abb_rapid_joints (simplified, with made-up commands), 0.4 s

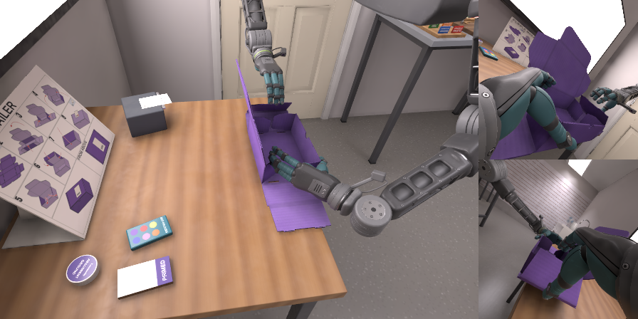R joints 72 46 -117 114 62 9 -2, 377 23 823, 11 54 -84, 16 82 55, 94, tips 15 -7 124, 21 100 126, 4 102 125, -12 103 122. L joints -9 28 2 80 125 -73 -38, 411 240 796, -18 -96 -19, -93 23 -29, 96, tips 15 22 118, 21 -114 119, 6 -116 119, -5 -116 117. Torso joints 327. Base. Camera 742 674 1275, -26 -67 -69, -94 34 2
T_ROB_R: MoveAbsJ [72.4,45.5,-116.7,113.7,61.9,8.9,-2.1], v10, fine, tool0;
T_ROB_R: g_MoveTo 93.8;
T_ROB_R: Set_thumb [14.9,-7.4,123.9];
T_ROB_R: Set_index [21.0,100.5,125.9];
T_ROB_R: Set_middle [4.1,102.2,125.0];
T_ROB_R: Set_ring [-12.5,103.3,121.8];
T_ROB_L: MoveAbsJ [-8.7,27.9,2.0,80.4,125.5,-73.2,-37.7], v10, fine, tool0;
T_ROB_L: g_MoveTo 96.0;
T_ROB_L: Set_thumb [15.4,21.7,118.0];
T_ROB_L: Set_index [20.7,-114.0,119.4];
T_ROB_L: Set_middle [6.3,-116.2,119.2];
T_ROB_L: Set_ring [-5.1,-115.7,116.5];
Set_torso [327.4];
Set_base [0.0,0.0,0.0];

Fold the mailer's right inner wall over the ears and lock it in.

T_ROB_R: MoveAbsJ [68.8,42.1,-119.5,106.6,57.7,22.5,-0.3], v80, fine, tool0;
T_ROB_R: g_MoveTo 66.0;
T_ROB_R: Set_thumb [14.9,5.2,124.6];
T_ROB_R: Set_index [21.0,91.3,125.6];
T_ROB_R: Set_middle [4.2,92.3,125.0];
T_ROB_R: Set_ring [-12.5,86.2,121.8];
T_ROB_L: MoveAbsJ [-8.9,28.1,1.4,80.4,124.9,-72.6,-36.2], v20, fine, tool0;
T_ROB_L: Set_thumb [15.4,14.7,119.9];
T_ROB_L: Set_index [20.7,-111.3,120.2];
T_ROB_L: Set_middle [4.3,-114.4,120.1];
T_ROB_L: Set_ring [-12.5,-110.7,119.1];
Set_base [-0.2,0.0,0.0];
